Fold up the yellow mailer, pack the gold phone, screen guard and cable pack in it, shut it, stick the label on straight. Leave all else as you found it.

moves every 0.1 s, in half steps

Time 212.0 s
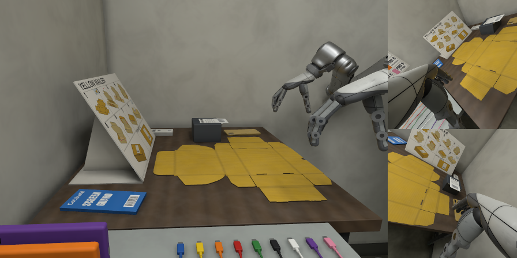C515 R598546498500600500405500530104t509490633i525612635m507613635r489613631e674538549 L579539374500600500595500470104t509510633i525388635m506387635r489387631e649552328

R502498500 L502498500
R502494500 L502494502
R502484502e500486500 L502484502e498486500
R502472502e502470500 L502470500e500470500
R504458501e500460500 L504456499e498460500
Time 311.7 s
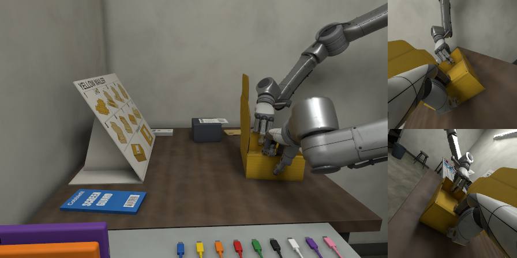C515 R563570468482596479475475406005t516536632i525556634m508559634r489547560e641479525 L558570412486596525502525403006t517460632i525439633m506438635r489453562e621500323

Rt500512496 Lt500489496
Rt500512496 Lt500489497
Rt500512496 Lt500489497
Rt500512496 Lt500489497
Rt500512496 Lt500489496
Rt500511496 Lt500489496e488492512
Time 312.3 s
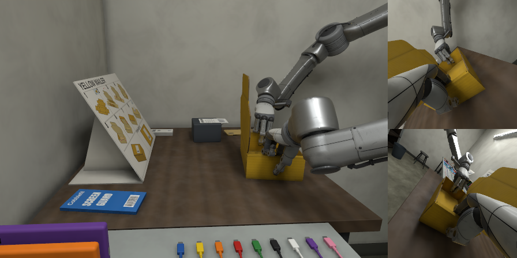C515 R563570468482596479475475406005t516536632i525556634m508559634r489547560e641479525 L558570412486596525502525403006t517461633i525439633m506438635r489453562e621500323

Rt500511496 Lt500489496e477474506
Rt500512496 Lt500489497m500506497e475472509
Rt500512497 Lt500489497e477474510
Rt500512497 Lt500489497e478476514
Rt500512497 Lt500489496e479476516
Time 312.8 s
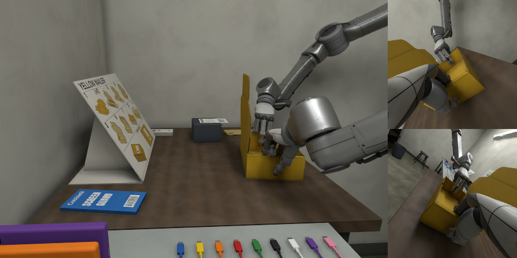C515 R563570468482596479475475406005t516536632i525556634m508559634r489547560e641479525 L558571412486596525502525403006t517461633i525439633m507438635r489453562e614489322

Rt500512496 Lt500489496e479478518
Rt500512496 Lt500489496e481480520
Rt500512496 Lt500489497e482480522
Rt500511496 Lt500489497e480480524
Rt500511496 Lt500489497e480482526
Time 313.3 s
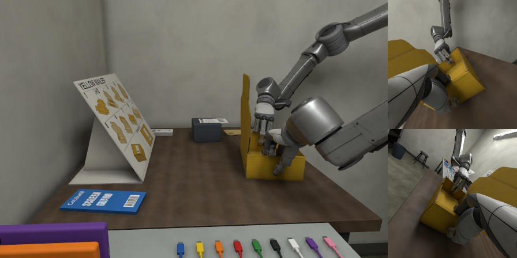C515 R563570468483596479475475406005t516536632i525556634m508559634r489547560e641479525 L558571412486596525501525403006t517461632i525439633m507438635r489453562e608479323

Rt500511496 Lt500489496e483482528
Rt500511497 Lt500489496e481480532
Rt500511497 Lt500489496e480478536
Rt500512497 Lt500489497e481478538
Rt500512496 Lt500489497
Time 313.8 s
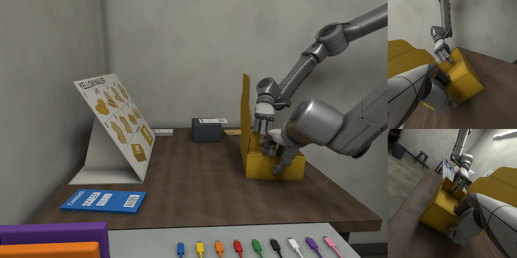C515 R563570468483596479475475406005t516536632i525556634m508559634r489547560e641479525 L557571412486596525501526403006t517461632i525439633m507438635r489453562e603470327

Rt500512496 Lt500489497e493500528
Rt500511496 Lt500489496
Rt500511496 Lt500489496
Rt500511497 Lt500489496
R504516501t500508498i499495498m499494497 L501528496t500492498m499504498r500500499
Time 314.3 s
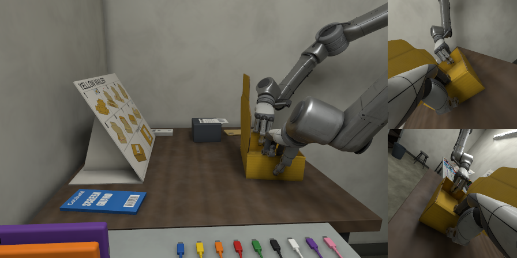C515 R563570468483596479475475406005t516536632i525556634m508559634r489547560e641479525 L557571412486596525501525403006t517461632i525439633m507438635r489453562e602469328

R505516507t500502499i500499499m500498499 L501520496t500498500i500501500m500501500r500500499
R506516511t500499500i500501500m500501500 L501512496t500501500i500499500m500499500r500500501
R506514511 L501510496r500501500
R506512509t500499500i499500500 L501508496t500501500i500499500
R506510509t500498500i500500499m500500499 L501506496t500501500i500499500m500499500
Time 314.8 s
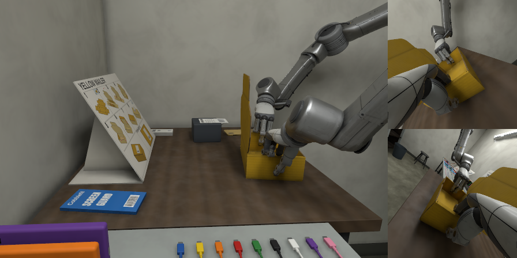C515 R564570468483596479476475406009t516536632i525559635m508562635r489547562e642479526 L558571412487596525502525403009t517462632i525438634m507436635r489453562e602468328

R505508507t499496500i500502499m500502499 L501504496t499503500i500497500m500497499r500500499
R505506507t499492501i500510499m500509499r500498502 Lt499508501i500491501m500490500r501502502
R505498507t498488502i501518500m500515500r500498503 L502496498t498510501i501490501m500489500r501502505
R503476506t498487502i500519501m499516501r500495506 L502472498i501491501r501504509
R502446502t498487501i500515501m499513501r500497507 L502444500t499505501m500497500r500502507
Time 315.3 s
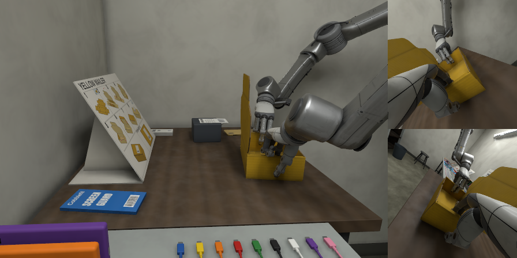C515 R564568470484597480475476406037t514523634i526576635m508577635r489545565e642476528 L557568412489596524503525403029t515472633i526428635m507425635r490456567e602465326

R504418501500506500500t498487500i500511501m499510501r500499506 L506416497i500497501
R507408503502514498500t498488500i500510501m500510501 L509398494
R511428506501524494500t498488500i500510500m500510500 L513392483500498498500
R512460510501532492500t498489500i500510500m500511500 L517400472499492496500
R510484512501536492500t498489500i500511500m500511500 L523410461499482496500
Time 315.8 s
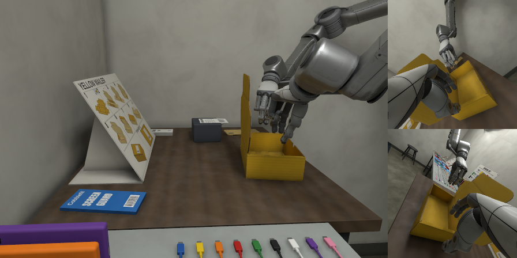C515 R565550471484597484458478412072t511505634i526593635m507593636r489544571e646460538 L559542408489597523506524403034t515474634i526424636m507424635r489457571e602446315

R508492513501536494500t498489500i500511500m500511500 L528424454499474494500
R510498512501536494500i500508500m500508500 L529448458499468492500
R512500512501536494500 L524472465497466492500
R510504512501536494500t500501500 L517490472497464492500
R509504515503536493500t500502500 L514500477497464492500
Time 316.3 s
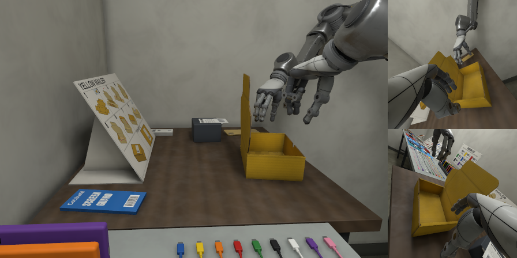C515 R568550475486598489429483431095t509494634i526605636m507605636r489544571e650458543 L565530398489598517536520409034t515474634i526424636m507424635r489457571e616452294

R509504515503536493500t500503500 L514508479497462494500
R509502515503538493500 L512510479497462494500
R509502515503538493500 L513514481497462494500
R509502515503536493500 L513518483497462494500
R509504515503536493500 L512522486497464494500
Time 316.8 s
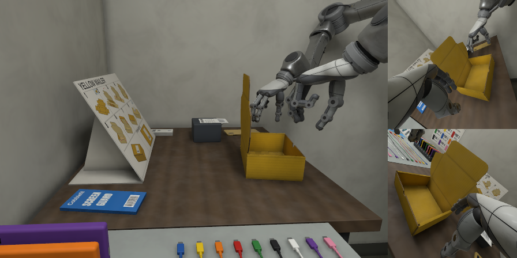C515 R570551480491599496409490460092t510497634i526605636m507605636r489544571e651457544 L568533392490599511567515427034t515474634i526424636m507424635r489457571e624466289

R507504515501536494500 L510522488497464494500
R507504517501536494500 L510522488497464492500
R507504517503536493500 L510524488495462493500
R507504517503536493500e486498488 L510524488495462495500e498534521
R505504517503536493500 L510524488497464494500
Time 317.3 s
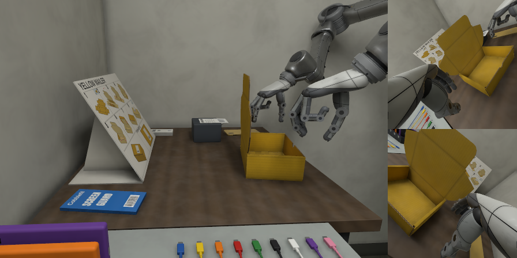C515 R571552484496600498401495490092t510497634i526605636m507605636r489544571e651457544 L570539389493600505587508452034t515474634i526424636m507424635r489457571e626477291

R505502517501536496500 L510524490497464492500
R505502517502538498500 L508524490495464493500
R504504520502538498500 L508522490495464493500
R504506522502536498500e485508486 L508520490495466495500
R502506522502536498500 L505512495497480496500
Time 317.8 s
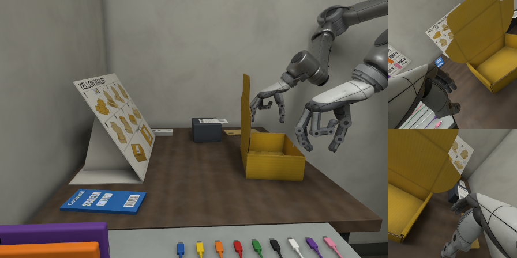C515 R572554491499600500404499529092t510497634i526605636m507605636r489544571e649459542 L572545385499600501599501488034t515474634i526424636m507424635r489457571e627485297

R500504520502538498500
R500506520502538498500 L502500500498500500500
R500506524502536500500
R501506526500536500500
R499506527500538500500e487512484
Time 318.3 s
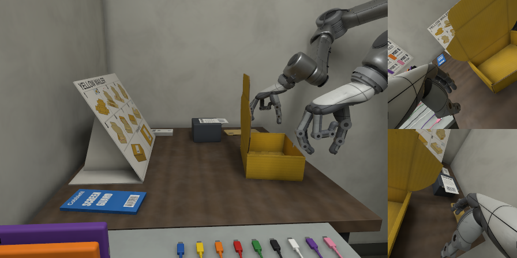C515 R572555497500600500418500557092t510497634i526605636m507605636r489544571e647463539 L573546385500600500600500490034t515474634i526424636m507424635r489457571e626486297

R497506527502538500500e482510481
R495506529502538502500
R494508532502538502500
R492510534502536500500
R491510538502536500500
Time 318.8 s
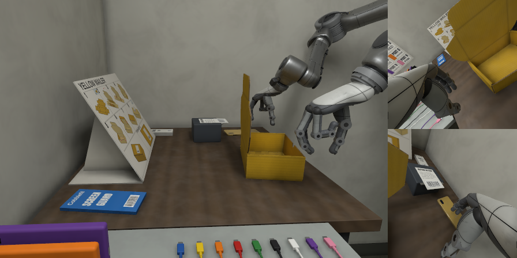C515 R570558506500600500446500584092t510497634i526605636m507605636r489544571e645467536 L573546385500600500600500490034t515474634i526424636m507424635r489457571e626486298

R487512541500538500500
R482514548500538500500e481514475
R475518553502536500500e478516469
R465524561502530502500e475522462
R459528564502524502500
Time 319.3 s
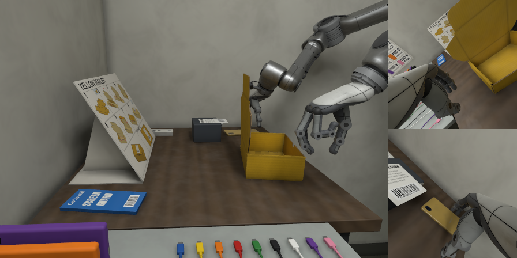C515 R563564520501600500478500597092t510497634i526605636m507605636r489544571e641471529 L573546385500600500600500490034t515474634i526424636m507424635r489457571e626486298

R463522556502516502500
R475516539502508502500
R488506521
hold
hold
